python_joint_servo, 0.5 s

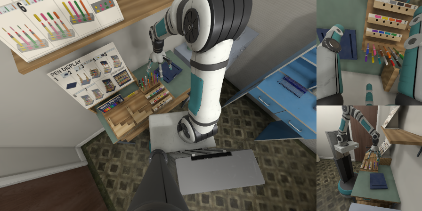R joints -14 22 109 -1 50 -62, 541 118 1107, -2 -2 -100, 22 98 -3, 158, tips 0 -90 147, 113 -36 129, 53 73 147, -53 73 147, -113 -36 129. Torso joints 815. Base. Camera -2 182 1735, 36 -4 -93, -11 -99 0
arm.servo_j([-0.248, 0.384, 1.902, -0.024, 0.875, -1.086])
arm.gripper.move(0.158)
arm.move_thumb(0.000, -0.090, 0.147)
arm.move_index(0.113, -0.036, 0.129)
arm.move_middle(0.053, 0.073, 0.147)
arm.move_ring(-0.053, 0.073, 0.147)
arm.move_little(-0.113, -0.036, 0.129)
torso.move(0.815)
base.move(0.000, 0.000, 0.000)

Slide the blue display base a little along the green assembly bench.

arm.servo_j([-0.116, 0.756, 1.556, -0.067, 0.884, -0.781])
arm.move_index(0.112, -0.037, 0.129)
arm.move_little(-0.112, -0.037, 0.129)
